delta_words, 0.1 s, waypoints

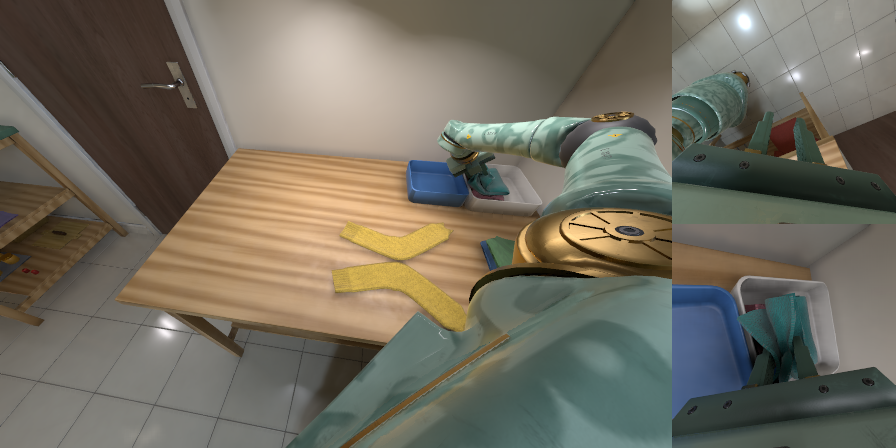R 459 437 597, 69 70 19, 72 -68 -10, 26. L -481 319 -39, 0 100 1, -65 -1 76, 30. Base. Head -40 49. Camera 511, 0 75 66, 100 0 0

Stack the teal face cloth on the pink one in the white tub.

R left 20 up 10 tipaway 0 L down 1 away 1 tipaway 0 B500500500
